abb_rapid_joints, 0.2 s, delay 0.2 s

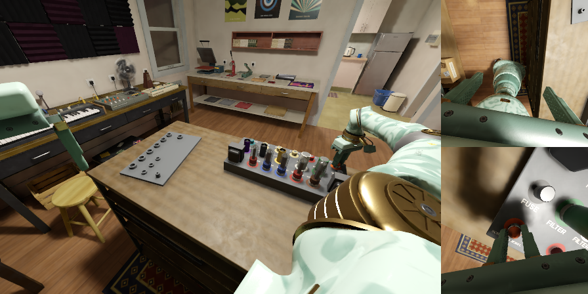R joints 109 108 -113 49 -115 96 122, 102 -798 85, 0 0 -100, 51 86 0, 24. L joints 135 10 -102 86 164 -110 107, 409 13 375, 0 0 -100, 0 -100 0, 110. Torso joints 368. Base. Head -47 35. Camera 110 -56 543, 56 -60 -57, -73 -68 0
T_ROB_R: MoveAbsJ [109.1,108.3,-113.5,48.5,-115.2,95.5,122.3], vmax, fine, tool0;
T_ROB_R: g_MoveTo 24.2;
T_ROB_L: MoveAbsJ [135.1,10.5,-101.7,85.8,164.3,-110.0,106.8], vmax, fine, tool0;
T_ROB_L: g_MoveTo 110.0;
Set_torso [368.1];
Set_base [0.0,0.0,0.0];
Set_head [-46.9,35.4];

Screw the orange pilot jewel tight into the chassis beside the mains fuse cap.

T_ROB_R: MoveAbsJ [118.3,109.3,-115.5,47.6,-123.6,99.5,168.4], vmax, fine, tool0;
T_ROB_R: g_MoveTo 0.2;
T_ROB_L: MoveAbsJ [134.5,10.6,-101.8,86.3,163.7,-109.4,106.7], vmax, fine, tool0;
Set_torso [371.9];
Set_base [0.1,0.0,0.0];
Set_head [-47.0,35.4];
